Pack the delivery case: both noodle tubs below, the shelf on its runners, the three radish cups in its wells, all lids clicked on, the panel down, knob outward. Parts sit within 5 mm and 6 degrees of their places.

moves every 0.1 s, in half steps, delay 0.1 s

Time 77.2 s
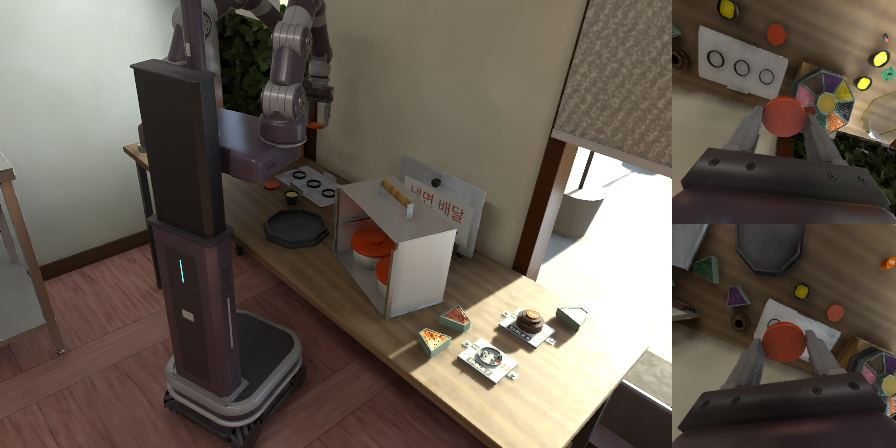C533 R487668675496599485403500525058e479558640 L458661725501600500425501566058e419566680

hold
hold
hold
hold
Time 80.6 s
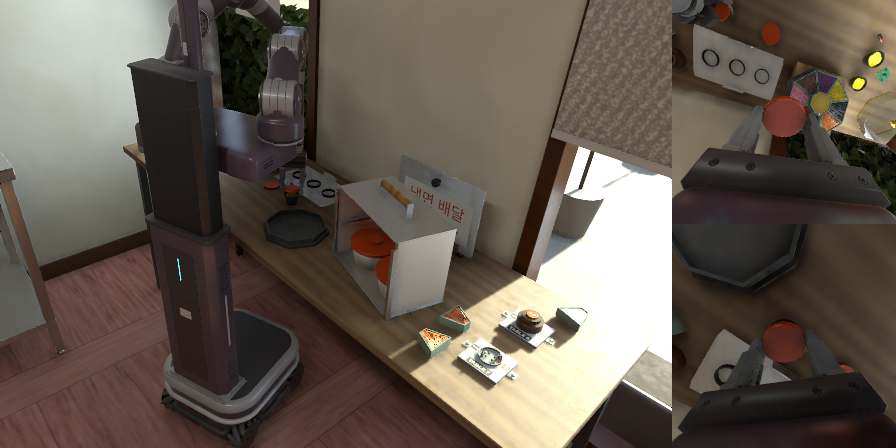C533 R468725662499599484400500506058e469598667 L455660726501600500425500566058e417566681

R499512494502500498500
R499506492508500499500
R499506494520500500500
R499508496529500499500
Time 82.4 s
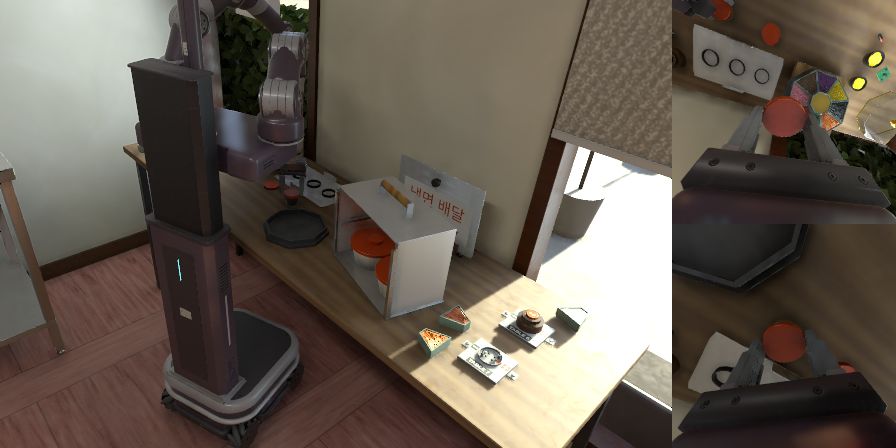C533 R468729662500600501400500506058e469603667 L455661726501600500425500566058e417566681

R498530498
R500532498
R500526498
R500510498
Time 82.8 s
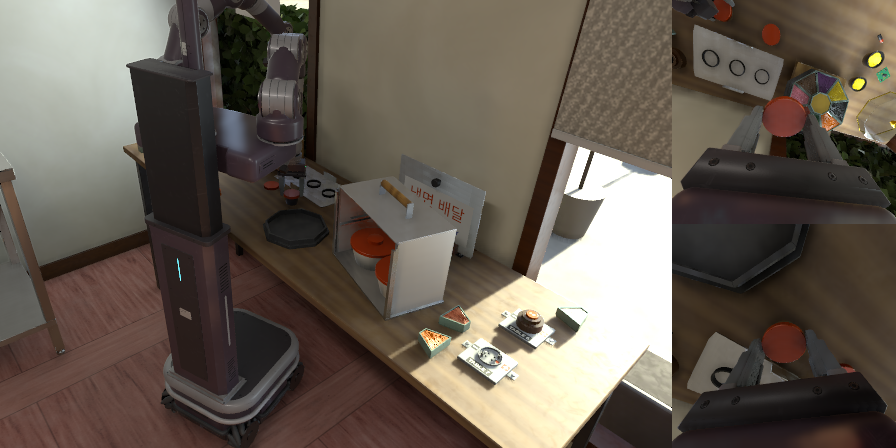C533 R468730662500600501400500505059e469604667 L455660726501600501425500566058e417567682

R500494498
R500484498
R500474498
R499462496
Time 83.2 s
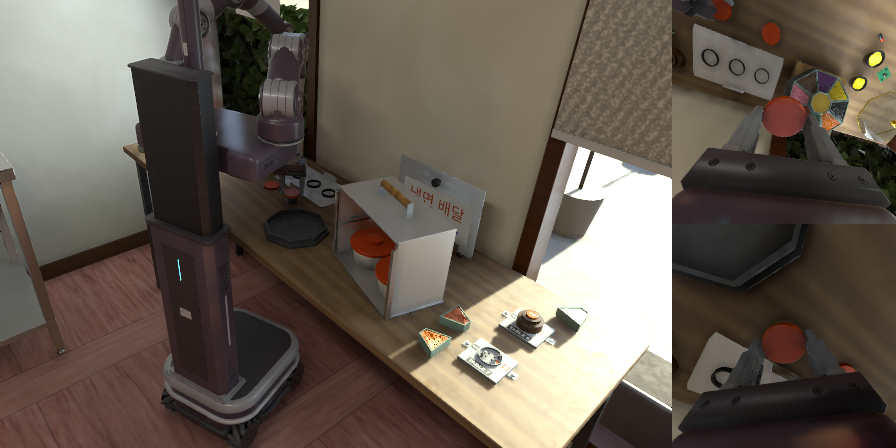C533 R469729662500600501400500506058e469602667 L455661726501600500425500566058e417567682

R499456496
R500462498
R500476500
R500488500
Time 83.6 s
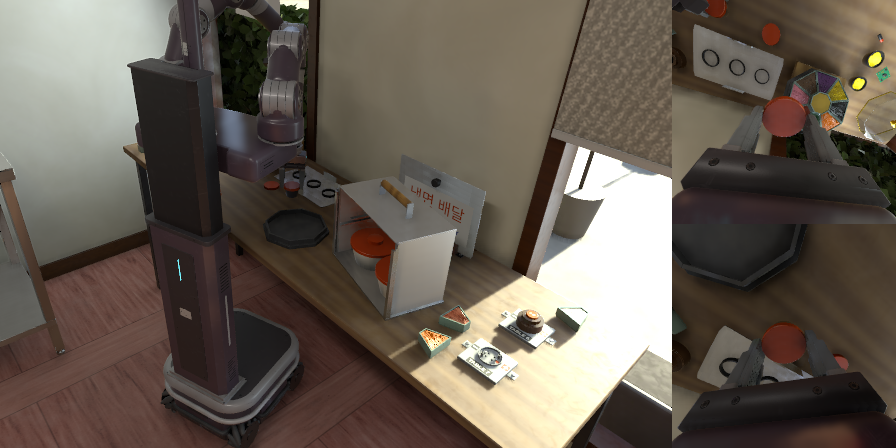C533 R468721661500600501400500506058e469595664 L455660726501600500425500566058e417566681

hold
hold
hold
hold
R501496518 L487504506500496500500
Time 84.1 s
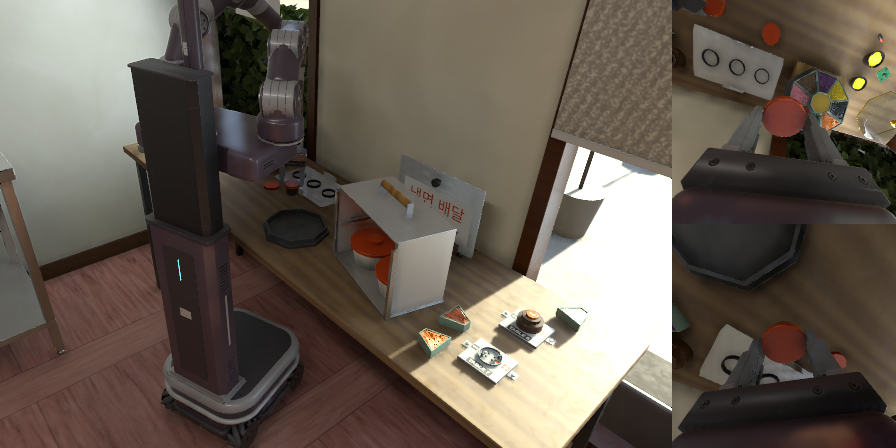C533 R469720662500600501400500506058e469593664 L455660726501600500425500566058e417566681

R502492543500502500500 L471508515500492500500
R505488576 L448516529500484500500
R505486598 L430522538500480500500
R507486611 L424526541500478500500
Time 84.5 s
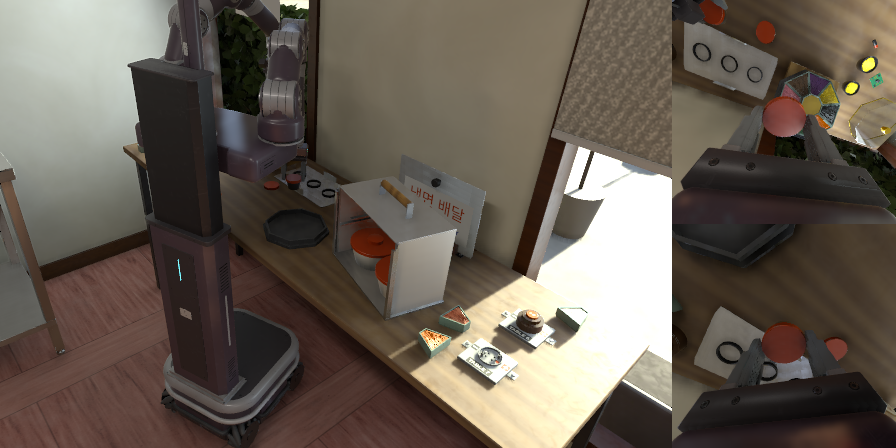C533 R470719673500600500400500506058e469592665 L448663731501600500419501559058e415567684

R506486613 L430524538502480500500
R506488613 L448516527502484500500
R507494611500502500500 L469508515502490502500
R508504605 L487502506
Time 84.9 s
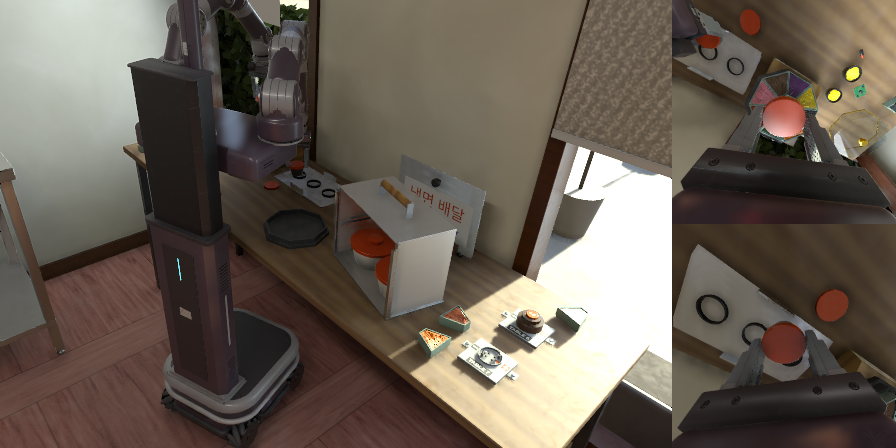C533 R471716697500600500400500507058e470594668 L435668738501600500412501548058e409569689

R507516595
R505524564 L500498498500500500500
R501526529
R499518506
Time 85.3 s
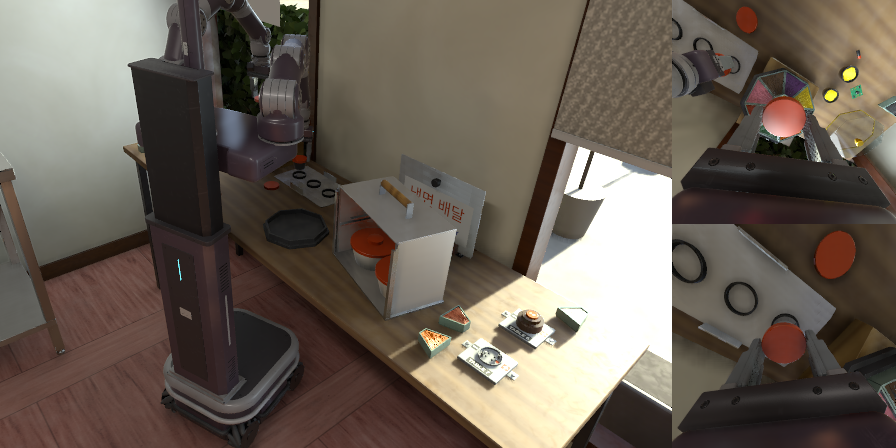C533 R472720714499600499400499507058e470605672 L434668739501600501412500548058e408569690

hold
hold
hold
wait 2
R500510498
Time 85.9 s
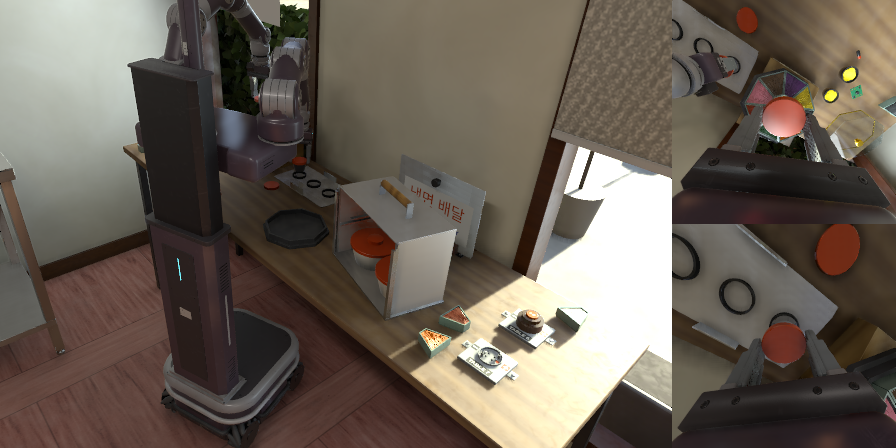C533 R472722714500600500400500507058e470608673 L434668739501600501412500548058e408569690

R500520498
R500526498
R500522500500500500500
R500520498
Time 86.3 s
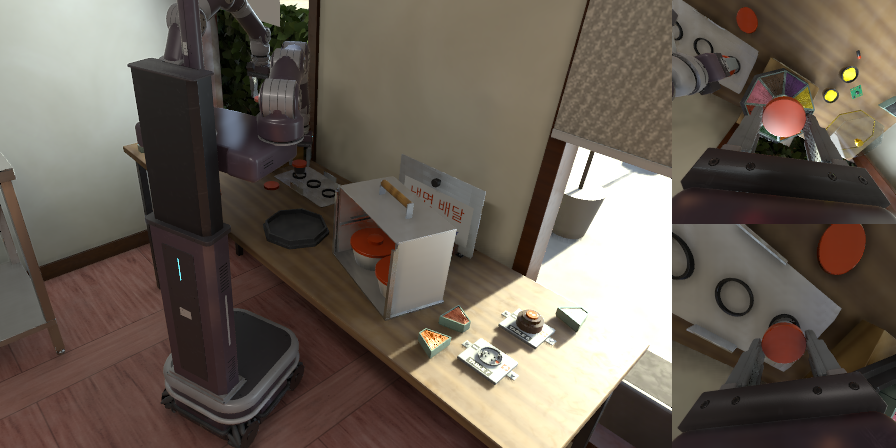C533 R472725714500600500400500507058e470612673 L434668739501600501412500548058e408569690

R500516498
R500508498
R500502498
hold
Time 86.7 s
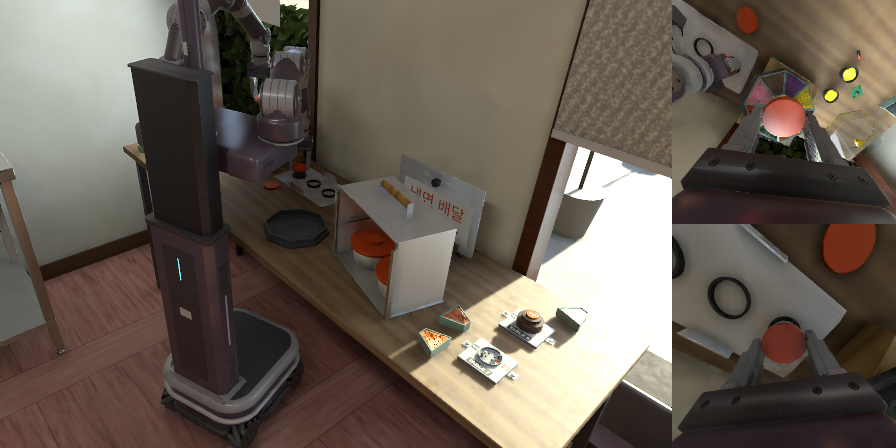C533 R472729714500600499400500507058e470615674 L434668739501600501412500548058e408569690

hold
R500500498500500500517 L495514505500494498500
R500498498 L487532514502488498500
R500482498 L469552523504478499500
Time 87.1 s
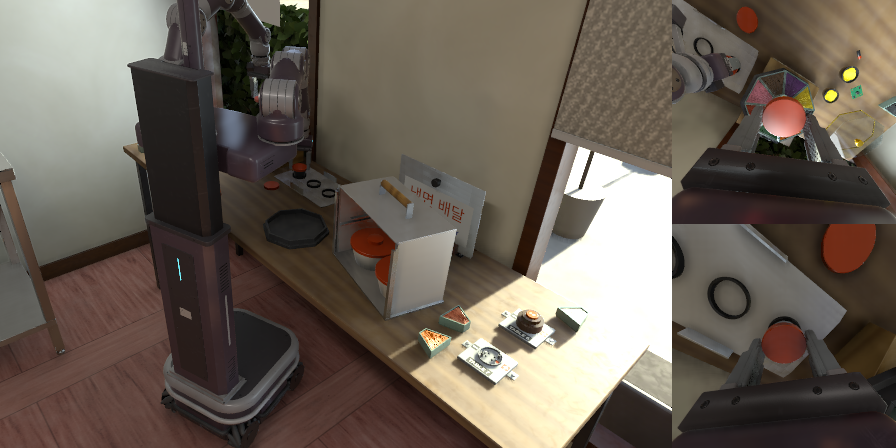C533 R472729714500600500400500507067e470615674 L434669739501600501411501546058e408570690

R500464498 L454562530507470497500
R500456498502498500500 L442560530509466497500
R498462498502496498500 L438550528509466497500
R501478496 L446534519507472497500
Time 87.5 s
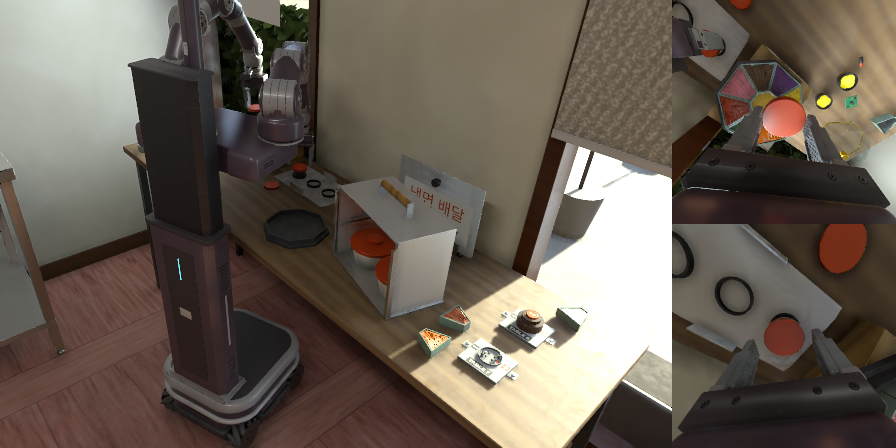C533 R472723714499600500400499507075e470610673 L426681746502600504404501529058e405576696

R501492496 L455522514504478499500
L457520513504478499500
L452524518504474499500
L442534528506470499500
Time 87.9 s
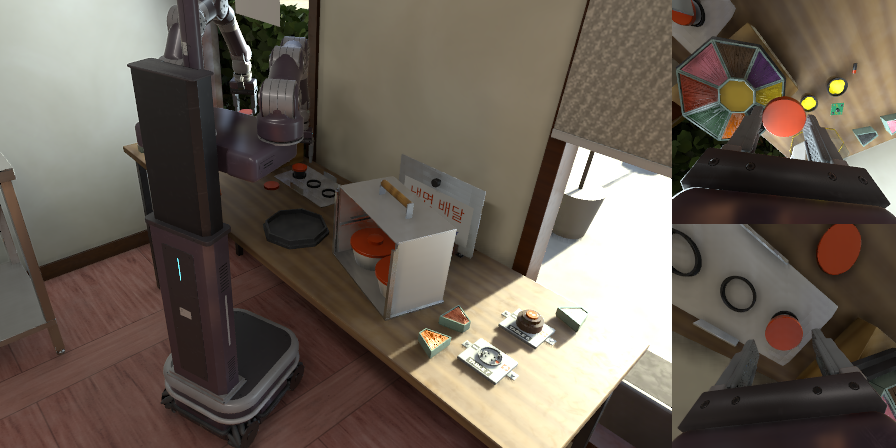C533 R472721714500600501400500506075e470607673 L415687750503600508401502511058e400580700

L441540536506468499500
L450542542507470497500
L466538543507476497500
L479534539506482499500
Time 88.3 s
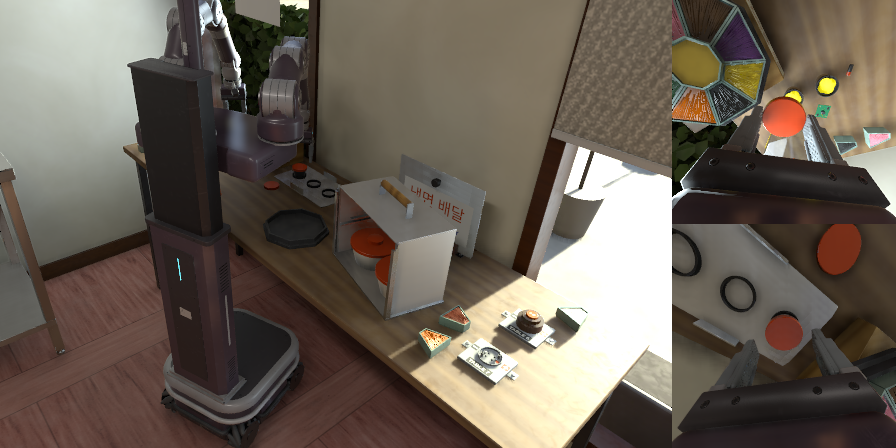C533 R472721714500600501400500506075e470607673 L404696758503599511401504489058e394587706

L487534536506486499500
L491548537506488499500
L492564535504488499500
L494558523
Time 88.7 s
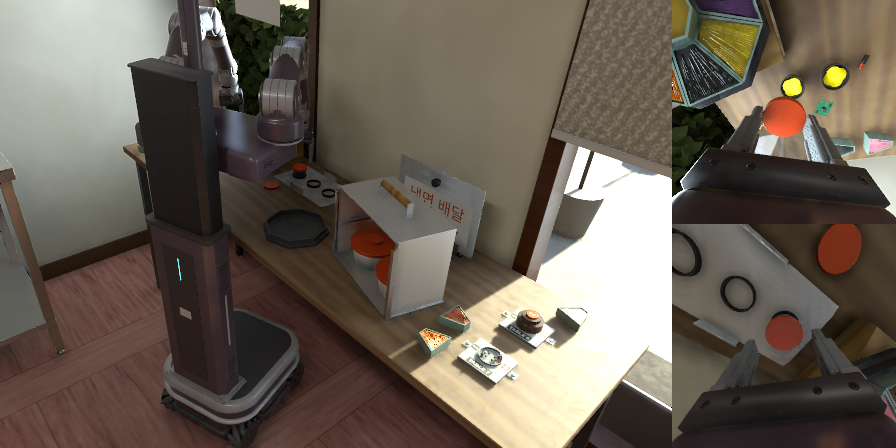C533 R472721714500600501400500506075e470607673 L401704766503599515403506478058e392596711

L499538508
L502516498
L503504496502500500500
hold
